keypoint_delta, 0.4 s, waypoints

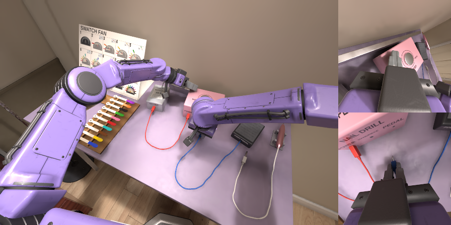R 136 563 347, 13 97 23, 87 0 -50, 12. L 121 494 562, 83 55 8, 37 -44 -82, 0. Base. Camera 604, 0 77 64, 100 0 0

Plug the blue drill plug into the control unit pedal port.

R536500528499500494482500512 L501509500499504498499504498 B500500500
